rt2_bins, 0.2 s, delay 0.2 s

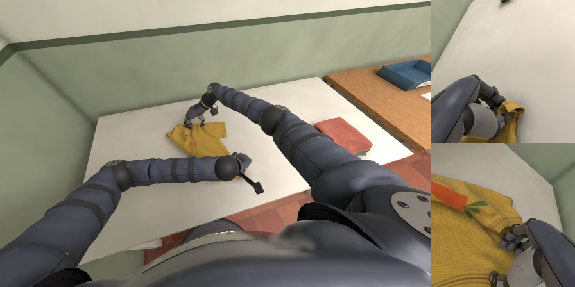R 644 -33 16, 0 0 -100, 7 100 0, 41, tips 16 21 124, 21 76 126, 4 78 125, -13 75 122, -28 77 109. L 333 -174 28, 0 1 -100, -61 79 1, 0, tips 16 -47 121, 19 -62 126, 4 -58 124, -13 -55 121, -28 -57 110. Base. Head -13 55. Camera 119 -16 597, 55 -13 -82, -23 -97 0

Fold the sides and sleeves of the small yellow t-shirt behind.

0 128 128 127 128 128 128 196 127 124 129 128 129 128 128 128 128 128 126 128 128 127 128 128 128 128 128 128 128 255 128 128 128 128 128 128 128 128 128 128 128 128 128 128 128 128 128 128 128 128
